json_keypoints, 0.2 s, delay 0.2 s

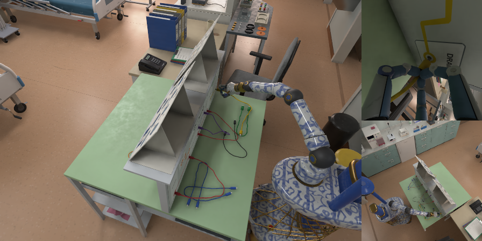R 656 -525 62, 75 -30 -59, 27 -68 68, 3, tips 0 -12 132, 5 2 127, -9 4 132. Base. Camera 526 789 1185, 21 -62 -75, -95 -32 0
{"arm": {"points": [565.8, -489.0, 133.0, 652.9, -517.1, 54.6, 659.0, -532.5, 70.1], "thumb": [0.0, -12.3, 131.8], "index": [5.3, 2.0, 126.9], "middle": [-9.2, 4.3, 132.1]}, "base": [0.0, 0.0, 0.000]}

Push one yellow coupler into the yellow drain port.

{"arm": {"points": [567.1, -489.0, 130.6, 654.7, -518.0, 53.2, 660.1, -531.6, 66.9], "thumb": [0.0, 2.8, 123.5], "index": [-1.9, -0.6, 122.4], "middle": [9.3, -5.8, 118.9]}, "base": [0.4, 0.0, 0.002]}
